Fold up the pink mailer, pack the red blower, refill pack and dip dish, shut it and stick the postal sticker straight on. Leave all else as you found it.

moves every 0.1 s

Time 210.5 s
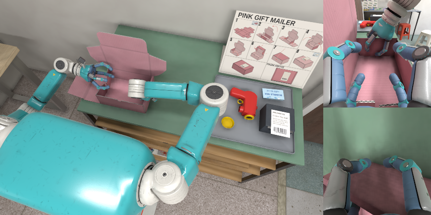C564 R486717379518588544419539456039t500478623i522500624m500531624r474500623e543657335 L437695386596511474489430430070t500542623i542500623m500458623r459500623e342715350

R495494503503499507500t500505500i494500500r499500500
Rt500505500i494500500
Rt500505500i494500500 Lr491500500
Rt500505500i494500500
Rt500505500i493500500 Lr491500500
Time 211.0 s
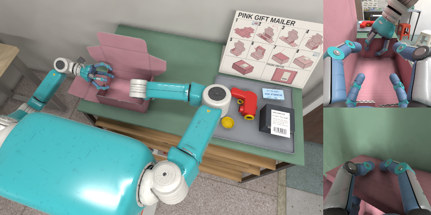C564 R485716379515588545418536456034t500485624i514500624m500532624r473500623e545658334 L437695386596511474489430430070t500542623i542500623m500459623r458500623e342715350

Rt500502500i493500500
Rt500505498i492500496m500492498r507500498 Lr492500499
Rt500511493i484500489m500481493r517500493
Rt500516490i477500483m500474489r524500489
Rt500516490i476500483m500478490r522500489
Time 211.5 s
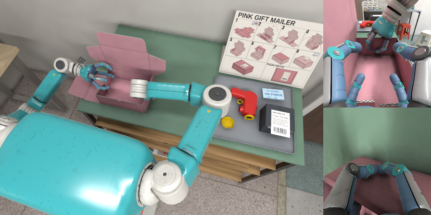C564 R486716379515588545418536456013t500492620i508500621m500518619r483500620e545658334 L437695386596511474489430430070t500542623i542500623m500458623r457500623e342715350

R497498501500500501500t500514490i477500482m500487494
Rt500516490i474500480m500485493r520499489 Lr493500499
Rr520499489
Ri474499479r520499488
R498500501t500515489i474499479m501485493r520499488
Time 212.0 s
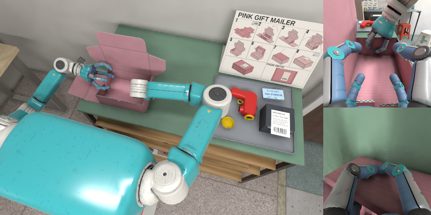C564 R486716379515588545418536456012t500492621i507500621m500518619r483500620e545658334 L437695386596511474489430430070t500542623i542500623m500458623r458500623e342715349

R498505501i474499479m501485493r520498488 Lr493500499
R497510501i474498479m501485493r520498488
R497514501i475498480m501485493r520498488
R497518501m500481489r521500487e497508501
R497519501
